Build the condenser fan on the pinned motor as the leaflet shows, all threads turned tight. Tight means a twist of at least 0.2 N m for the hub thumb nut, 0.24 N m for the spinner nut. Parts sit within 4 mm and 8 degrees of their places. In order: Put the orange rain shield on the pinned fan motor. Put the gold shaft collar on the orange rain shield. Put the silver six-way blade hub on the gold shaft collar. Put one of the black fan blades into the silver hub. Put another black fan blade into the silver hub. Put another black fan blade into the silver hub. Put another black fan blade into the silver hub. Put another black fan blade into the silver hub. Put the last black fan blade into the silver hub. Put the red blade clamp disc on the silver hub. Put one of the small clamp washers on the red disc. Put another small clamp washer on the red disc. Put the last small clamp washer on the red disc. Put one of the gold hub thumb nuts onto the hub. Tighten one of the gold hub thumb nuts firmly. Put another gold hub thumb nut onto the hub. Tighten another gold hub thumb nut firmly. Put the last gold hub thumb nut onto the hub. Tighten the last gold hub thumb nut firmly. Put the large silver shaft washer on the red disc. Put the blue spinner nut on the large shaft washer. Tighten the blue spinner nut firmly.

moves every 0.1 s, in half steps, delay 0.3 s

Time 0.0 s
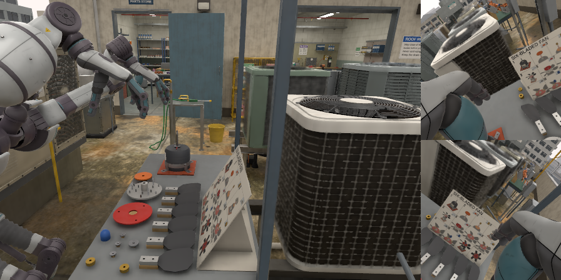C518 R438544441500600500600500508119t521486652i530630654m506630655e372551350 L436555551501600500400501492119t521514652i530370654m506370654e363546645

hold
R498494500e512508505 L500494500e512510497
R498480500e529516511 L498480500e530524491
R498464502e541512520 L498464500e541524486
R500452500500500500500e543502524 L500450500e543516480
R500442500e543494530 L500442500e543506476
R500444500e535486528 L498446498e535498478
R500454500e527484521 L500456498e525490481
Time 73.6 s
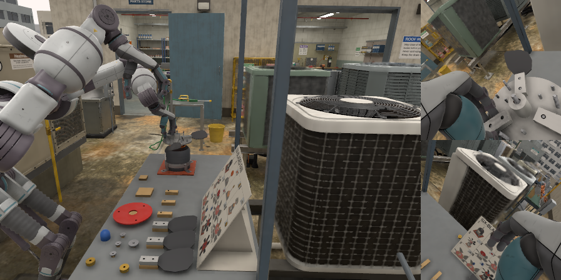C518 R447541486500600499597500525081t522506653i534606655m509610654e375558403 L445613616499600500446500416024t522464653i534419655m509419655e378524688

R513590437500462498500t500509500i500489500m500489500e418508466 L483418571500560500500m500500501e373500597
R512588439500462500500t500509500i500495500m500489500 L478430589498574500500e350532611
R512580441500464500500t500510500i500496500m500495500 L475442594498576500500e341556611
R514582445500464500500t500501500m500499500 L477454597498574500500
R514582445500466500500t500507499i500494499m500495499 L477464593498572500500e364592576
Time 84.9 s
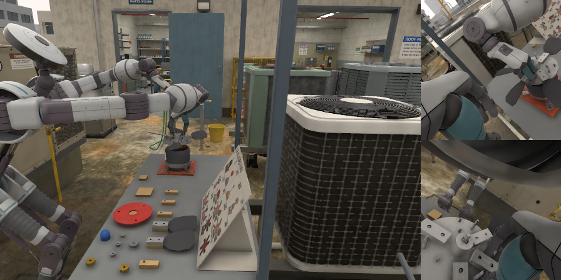C518 R460614624500600500400500502025t521537653i533582654m508582654e423560540 L431579673501600500407501536027t521465653i534419655m509418655e306554728

R499404454500508500500m501501500e512452443
R500410420502512502500e519456399
R504434386502518502500t500498500m500501500e524468363
R503456370502524502500m500501501e518482341
R502484362500530502500e510502332
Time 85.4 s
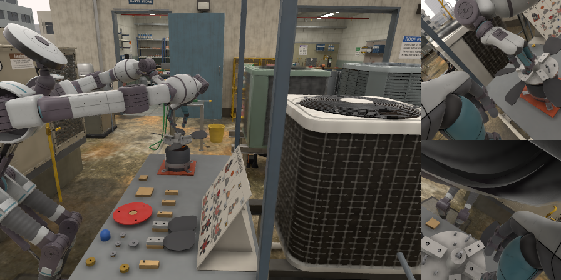C518 R460601622501600500400501504029t521534653i533584654m508583654e424550535 L431579673501600500407501536027t521465653i534419655m509418655e306554728

R500492362500536502500e498504329
R500510362500538502500e486512331
R500514362500538502500e476512338
R500522360500538504500e465518343
R502526362500538502500e455516348
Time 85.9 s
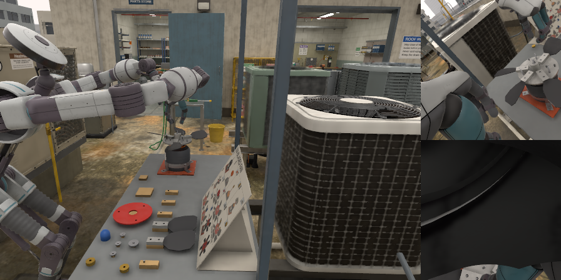C518 R461589589501600501404501527032t521532653i533584654m509584655e428546496 L431579673501600500407501536027t521465653i534419655m509418655e306554728

R502532364500538502500e448518358 Le502498500
R502532366500538502500e442516367
R502534366500538502500e435522373
R500542368500538502500e431526381 Le502502500
R500542368500538502500e428524390
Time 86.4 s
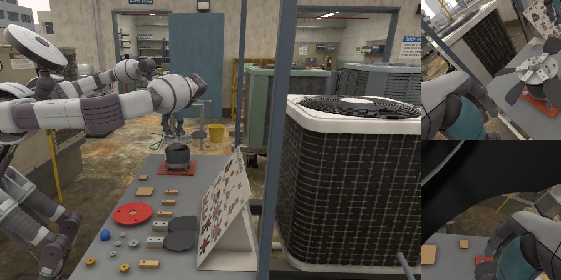C518 R461594554501600500418501557032t521532653i533584654m509584655e419550456 L431579673501600500407501536027t521465653i534419655m509418655e306554728

R501536370500536500500e421516396 Le500488500
R500550368500536500500e421524406
R501544372500538500500e418518414
R499550372500538500500e416524420
R501550372500538500500e415520428
